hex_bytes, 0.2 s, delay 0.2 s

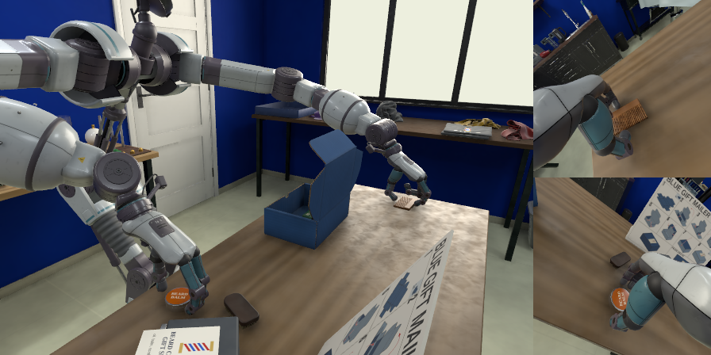R -171 434 558, 0 100 0, 84 0 -55, 74, tips 21 11 153, 30 106 155, 5 106 155. L 478 455 1065, 0 100 -1, -80 1 60, 34, tips 23 -20 139, 23 -95 140, 8 -54 93. Base. Camera 461, 0 33 94, 100 -1 0

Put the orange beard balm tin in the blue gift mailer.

7FC7FE80C80080080080880180D8007FF7CD8008007CF8017FA7FC80D800800800CF67FC8338307EB7CA80D800800800800800800
